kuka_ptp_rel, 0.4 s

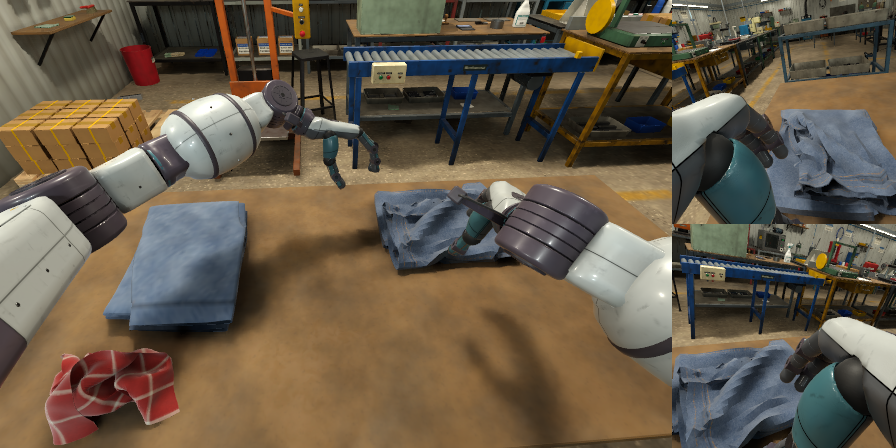R joints 90 39 -70 123 23 -81 94, 729 -9 184, 28 32 -90, 95 -23 22, 75, tips 21 10 153, 30 106 155, 6 106 155. L joints 90 47 -57 70 113 -60 -28, 871 268 155, -11 -45 -88, -76 61 -22, 75, tips 21 -10 153, 30 -106 154, 5 -106 154. Torso joints 434. Base. Head 24 41. Camera 214 34 595, 69 31 -66, 41 -91 0

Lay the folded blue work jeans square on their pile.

R: PTP_REL {A1 -1.31, A2 -11.63, A3 -3.55, A4 -5.81, A5 -12.24, A6 -13.12, A7 10.36}
R: GRIP(75.1)
L: PTP_REL {A1 1.16, A2 -6.46, A3 1.39, A4 -10.12, A5 2.85, A6 -6.75, A7 -14.32}
L: GRIP(75.7)
